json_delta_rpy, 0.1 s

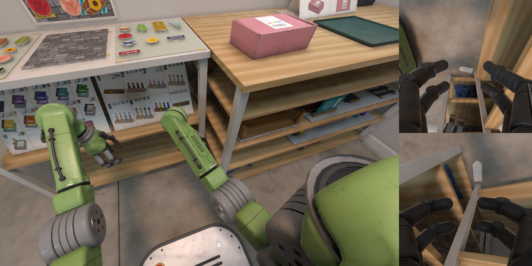R 526 -147 446, 12 -32 -94, 30 92 -27, 30, tips 19 -23 131, 18 23 131, -18 23 131, -18 -23 131. L 551 191 510, 4 -24 -97, 100 5 3, 50, tips 18 33 147, 18 -33 146, -18 -33 146, -18 33 147. Base. Head -19 50. Camera 106 -25 1069, 61 -21 -77, -32 -95 0

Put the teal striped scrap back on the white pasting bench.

{"right": {"position": {"x": 0.6, "y": -0.1, "z": -8.4}}, "left": {"position": {"x": 0.3, "y": -0.3, "z": -8.7}, "grip": 0.40}}
